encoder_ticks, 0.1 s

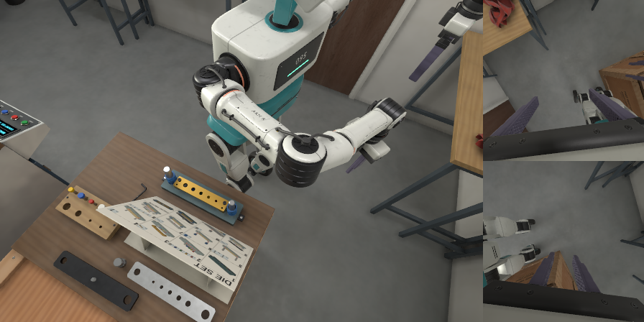R joints 102 12 -102 95 -79 80 7, 418 2 196, 0 0 -100, 96 -28 0, 46. L joints -21 131 37 99 -51 92 -150, 407 330 401, 0 0 -100, 0 -100 0, 128. Torso joints 388. Base. Camera 417 -538 910, -31 36 -88, 72 70 4
3207,2187,890,3132,1147,2957,2127,46,1808,3535,2467,3176,1462,3096,346,128,388,0,0,2048

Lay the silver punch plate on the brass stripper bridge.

3215,2207,894,3142,1153,2964,2122,46,1808,3536,2467,3176,1463,3096,347,128,388,0,0,2048
